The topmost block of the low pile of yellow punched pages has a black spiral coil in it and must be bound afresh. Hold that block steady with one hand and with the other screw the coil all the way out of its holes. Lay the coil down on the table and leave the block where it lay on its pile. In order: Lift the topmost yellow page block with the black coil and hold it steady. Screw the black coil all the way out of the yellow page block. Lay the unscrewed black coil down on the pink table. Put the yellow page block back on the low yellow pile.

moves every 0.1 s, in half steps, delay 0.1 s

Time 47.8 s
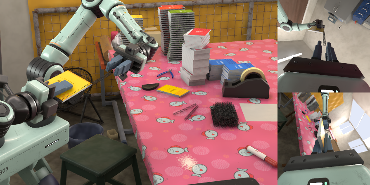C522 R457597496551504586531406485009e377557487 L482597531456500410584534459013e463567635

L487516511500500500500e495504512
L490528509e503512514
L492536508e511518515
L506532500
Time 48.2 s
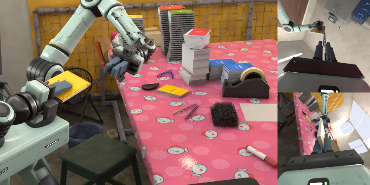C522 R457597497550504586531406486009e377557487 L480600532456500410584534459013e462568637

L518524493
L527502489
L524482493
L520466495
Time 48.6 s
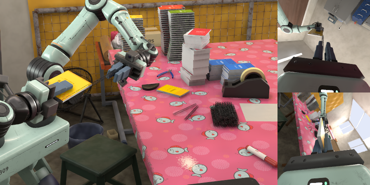C522 R457597496552504585531406485009e377557487 L484601531456500410584534458013e466570636

L514462499
L500466504
L483476511
L475498515
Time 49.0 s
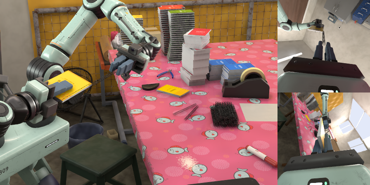C522 R457597496551504586531406485009e377557487 L484597532456500410584534459013e463567635

L477518515
L483534513e503512516
L490538509e511520517
L504534502
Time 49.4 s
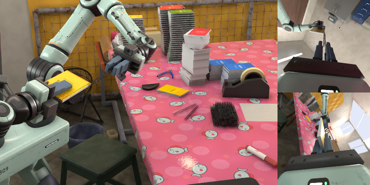C522 R457597497550504586531406486009e377557487 L481601534456500410584534459013e462567637

L518522493
L527502489
L526482491
L520468495
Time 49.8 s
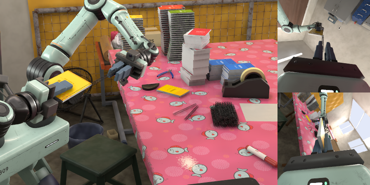C522 R457597496552504585531406485009e377557487 L484602533456500410584534458013e465570636

L514462499
L498466504
L483476511
L475498515
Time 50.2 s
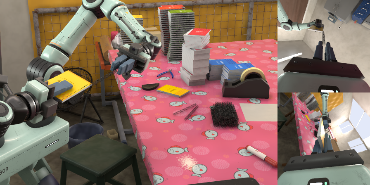C522 R457597496551504586531406485009e377557487 L485597533456500410584534459013e462567635

L477520513
L488532509
L496536506500500500505
L502524502
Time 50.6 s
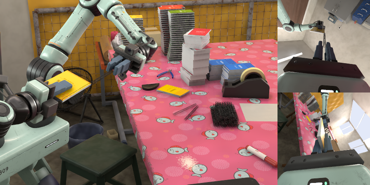C522 R457597496551504586531406486009e377557487 L482600535456500410584534459018e461567636

L508510498
L512486495e506504498
L516470493
L512470495
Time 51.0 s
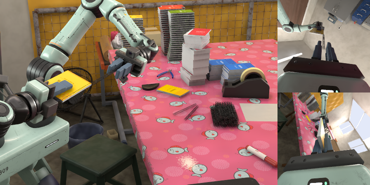C522 R457597496551504586531406485009e377557487 L484600535456500410584534459018e463568636

L506480496
hold
hold
hold
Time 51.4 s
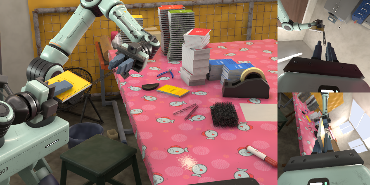C522 R457597496551504586531406486009e377557487 L484597534456500410584534459018e462567635

L498510502
L496518502496500494500
L496518504480500461500
L498510502462500424500e518536533
L498502502447500393500e522548543
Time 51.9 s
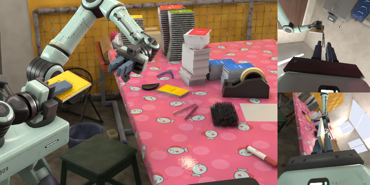C522 R457597496551504586531406486009e377557487 L484600534456500410589517457018e463569638

L500500500440500379500
L500500500438500375500
R500500500 L500500500438500373500e524566543
L500500500438498373500
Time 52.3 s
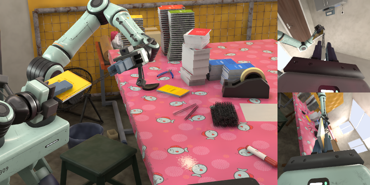C522 R457597496551504586531406486009e377557487 L484600534456500410575445463018e467579645

L500500500438498375500e515548527
L502500500438500375500e507524512
L500500500438500375500e504510504
L500500500438500373500e504508502
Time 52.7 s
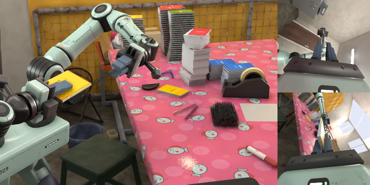C522 R457597496551504586531406485009e377557487 L484600534456500410518402491018e469585648

L500500500436500373500e502506502
L500500500436500373500e500502500
L500500500436500375500e500500500
L500500500438500375500e500498500
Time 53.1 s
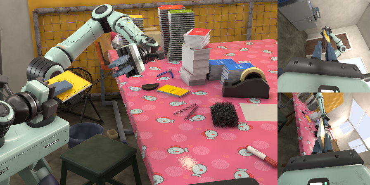C522 R457597496551504586531406485009e377557487 L484600534456500410451416524018e469586649

L500500500438500375500e500498500
L500500500438500373500e498498500
L500500500436500373500e498498500
L500500500436500373500e498498500
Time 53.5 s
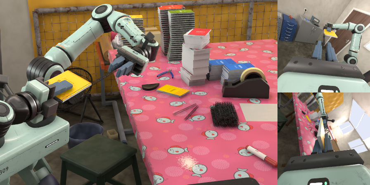C522 R457597496551504586531406485009e377557487 L484600534456500410412479543018e469585649

L500500500436500375500e500498500
L500500500438500375500
L500500500440500381500
L500500500456500412500
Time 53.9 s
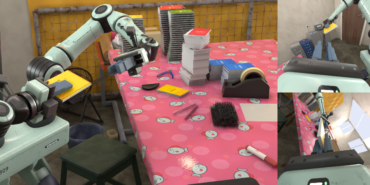C522 R457597496551504586531406486009e377557487 L484600534456500410424553537018e470588650

hold
hold
L500500500498500496490
hold
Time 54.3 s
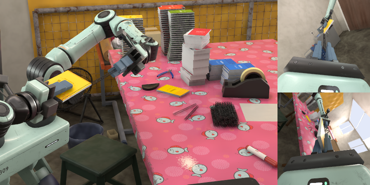C522 R457597496551503586531406485009e377557487 L484600534456500410438572530009e471591651

hold
L500500500500500500497
hold
hold
L500500500518500539500
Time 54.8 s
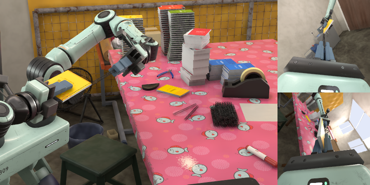C522 R457597496551503586531406485009e377557487 L484600534456500410438572530008e471591651

L500500500538500576500
L500500502554500611500
L500500500560500621500
L502500500562500623500
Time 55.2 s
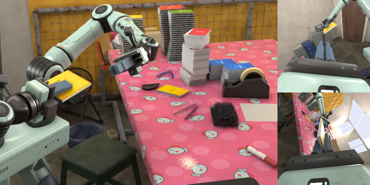C522 R457597496551503586531406485009e377557487 L484600535456499410413526543008e469583647

L502500500562500623500
L502500500562500623500
L500500500562500625500
L500500502562500625500
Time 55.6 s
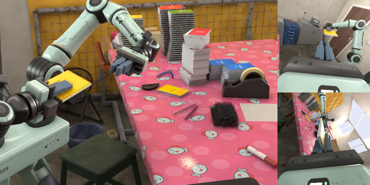C522 R457597496551503586531406485009e377557487 L484600535456499410422452539008e465572640

L500500502564500625500
L502500500564500623500
L502500500564500623500
L502500500562500623500e488472463
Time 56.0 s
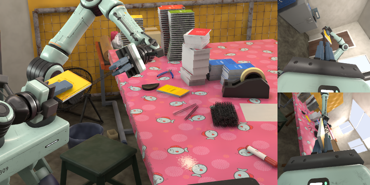C522 R457597496551503586531406485009e377557487 L484600535456500410474404513008e461564632

L500500502562500625500
L500500502562500625500
L500500500562500625500
L500500500562500625500
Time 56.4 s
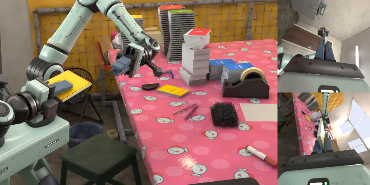C522 R457597496551504586531406485009e377557487 L484600535456500410549416476008e460561627

L502500500562500625500e495492484
L502500500562500625500
L502500502562500625500
L500498502562500625500
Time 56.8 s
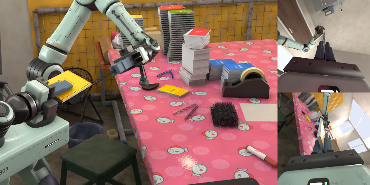C522 R457597496551504586531406485009e377557487 L484600535456500410585469458008e459559624

L500500500562500625500
L500500500562500625500e498498494
L502500500562500625500
L502500502562500625500
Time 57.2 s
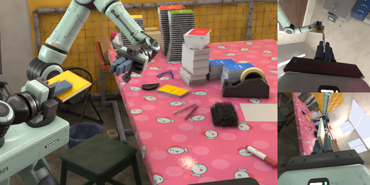C522 R457597496551504586531406485009e377557487 L484600535456500410576553463008e458558622

L502500502562500625500
L500500500562500625500
L500500500562500625500
L500500500562500625500
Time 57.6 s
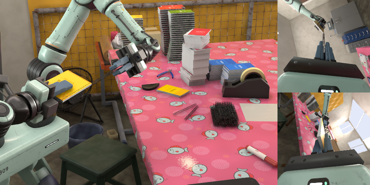C522 R457597496551504586531406485009e377557487 L484600535456500410522597489008e458558621

L502500502558500619500
L502500502542500586500
L504500504524498549500
hold
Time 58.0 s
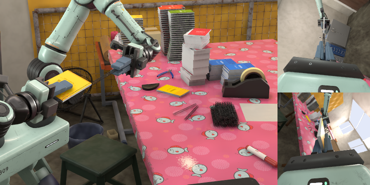C522 R457597497551504586531406485009e377557487 L484600536456500410477597511008e458558620

L504500504
Le502502508
hold
hold
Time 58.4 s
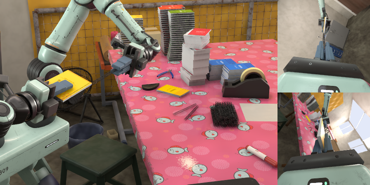C522 R457597497551503586531406485009e377557487 L485600536456500410475596512008e458558621

L502500502
hold
hold
L500500500500500498510
L500500498496500492500
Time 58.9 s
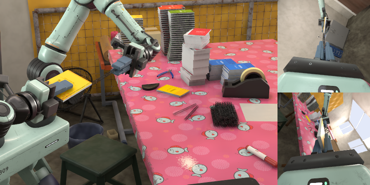C522 R457597497551503586531406485009e377557487 L485600536456500410475596512008e458558621

L500500498480500459500
L498500496460500420500
L498500498444500387500
L498500500436500373500
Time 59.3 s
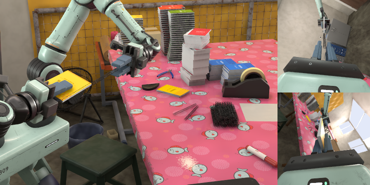C522 R457597496551504586531406486009e377557487 L485600536456500410499600500018e458558621

L500500500435500368500e502504508
L500500500435500368500
L500500500435500368500
L500500500435500368500e501504510
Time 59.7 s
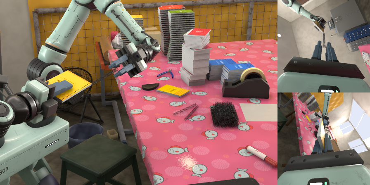C522 R457597496551504586531406485009e377557487 L484600536456499410564570468018e458558622

L500500500435500368500
L500500500435498368500
L500500500435498368500e503506514
L500500500435498368500
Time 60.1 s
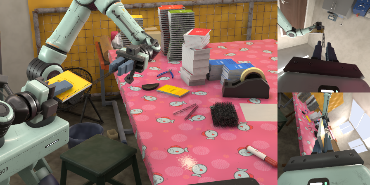C522 R457597496551504586531406486009e377557487 L484600536456499410590496456018e459559623

L500500500435500368500
L500500500435500368500
L500500500435500366500e505512520
L500500500435498368500
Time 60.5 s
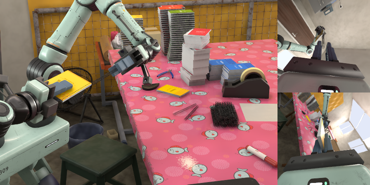C522 R457597496551504586531406486009e377557487 L484600535456499410552418475018e460561626

L500500500435498368500
L500500500435498368500e508522532
L500500500435500366500
L500500502435500368500
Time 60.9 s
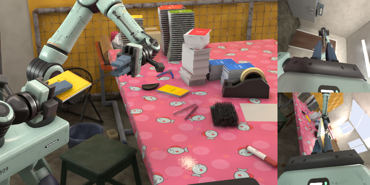C522 R457597496551504586531406485009e377557487 L484600535456500410491400505018e461564631

L500500502435500368500
L500500500435498368500e518542549
L500500500435498368500
L500500500435500368500
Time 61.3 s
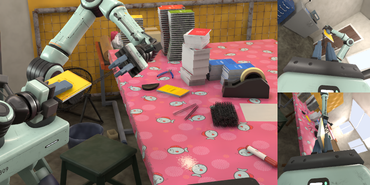C522 R457597496551504586531406486009e377557487 L484600535456499410429439535018e463570639

L502500500435500368500
L502500500435500368500
L500500500435498368500
L500500500438498375500
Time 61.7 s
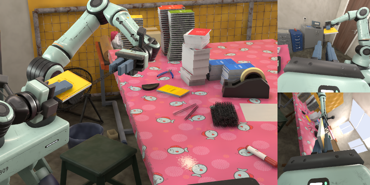C522 R457597496551504586531406486009e377557487 L484600535456499410411516544018e467580646

L500500500455498408500
hold
hold
L500500500498500496490
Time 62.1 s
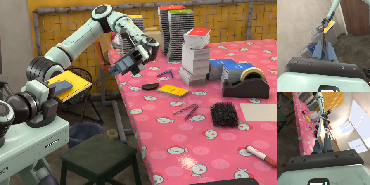C522 R457597496551504586531406486009e377557487 L485600536456499410431565533018e469586650

hold
hold
L500500500500500500497
hold
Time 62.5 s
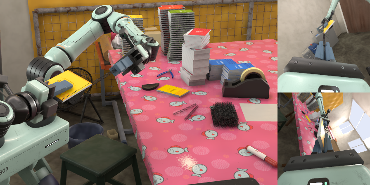C522 R457597496551504586531406485009e377557487 L484600535456500410432566533009e469586650

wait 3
L500500500520500541500
L500500502540502582500
L500500502558502617500
L500500500564500627500e476432459
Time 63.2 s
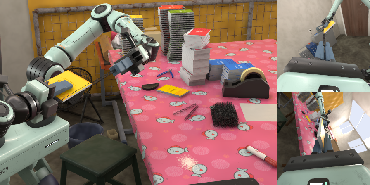C522 R457597497551504586531406485009e377557487 L484600536456499410415534542009e468581647

L502500500565500630500
L502500500565500632500
L502500500565500632500
L500498500565500632500
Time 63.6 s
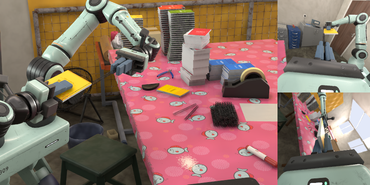C522 R457597496551504586531406485009e377557487 L485600536456500410420455540009e464571639

L500498500565500632500
L500500502565500632500
L502500502565500632500e486470461
L502500502565500632500
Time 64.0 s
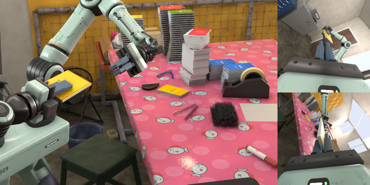C522 R457597496551503586531406485009e377557487 L485600536456500410466407517009e461564631

L502500500565500632500
L500500500565500632500
L500500500565500632500
L500500500565500632500e493490482
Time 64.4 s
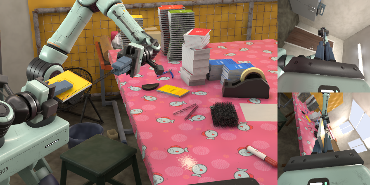C522 R457597496551503586531406485009e377557487 L485600536456500410537409482009e459560626

L500500502565500632500
L500500502565500632500
L502500502565500632500
L502500500565500632500
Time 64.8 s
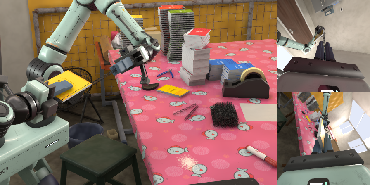C522 R457597497551504586531406485009e377557487 L485600536456500410585467459009e458559623

L502500500565500632500
L502500500565500632500
L500500502563500631500e500498498
L500500502563500631500
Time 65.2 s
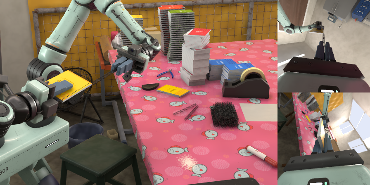C522 R457597496551504586531406485009e377557487 L485600536456500410575555463009e458558622

L500500502565500634500
L502500500565500634500
L500500500565500634500
L502500500562500625500
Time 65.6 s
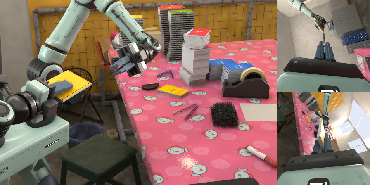C522 R457597496551504586531406485009e377557487 L485600537456500410524596488008e458558621

L502500504545500590500
L504500506525500551500
hold
hold
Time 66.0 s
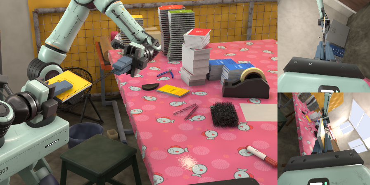C522 R457597496551504586531406485009e377557487 L485600537456500410476596512008e458557620

hold
hold
L511498517499490510500
L522496531499478520500
L540494538497466526500
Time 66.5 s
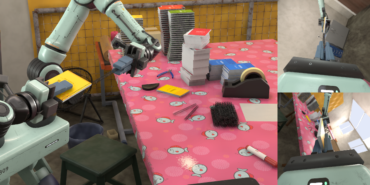C522 R457597496551504586531406485009e377557487 L486600538458499409473596511008e456556620

L552492533495460526500
L567490517493458524500
L580486506489456519500
L588486496489454517500
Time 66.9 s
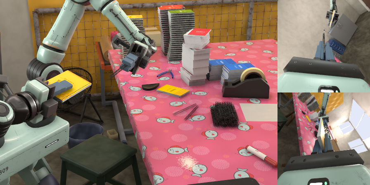C522 R457597496551504586531406485009e377557487 L495598543479492403458591501008e453554618

L592486495487454515500
L594488497489454515500
L594492501489454517500
L594496505491454520500
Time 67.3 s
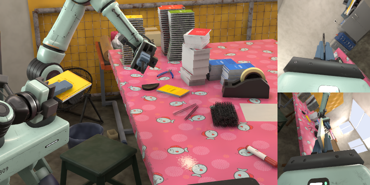C522 R457597496551504586531406486009e377557487 L511596543508484402452586482008e454555619

L592500511491454522500e505506510
L587506516491454524500
L585510524491456524500
L581516528491456526500
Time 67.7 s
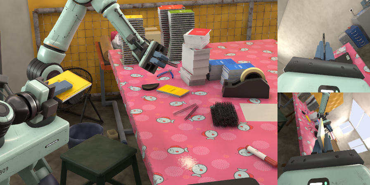C522 R457597496551504586531406486009e377557487 L526597545535481408448578465008e455556621

L579520530493458528500
L574526534492460530500
L570532538492460532500
L566538539492462532500
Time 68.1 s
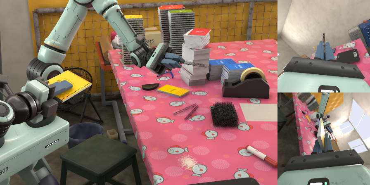C522 R457597496551504586531406485009e377557487 L538600550557485419446568449008e457557622

L560542539492462534500
L554546541492464536500
L548552542492466536500
L542556542492466538500
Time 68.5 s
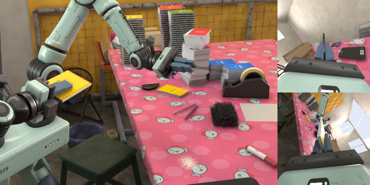C522 R457597496551504586531406486009e377557487 L546606556573493432446556437008e458558622

L536560542492468538500
L528562539492470540500
L522566539492470540500
L514568537490472542500
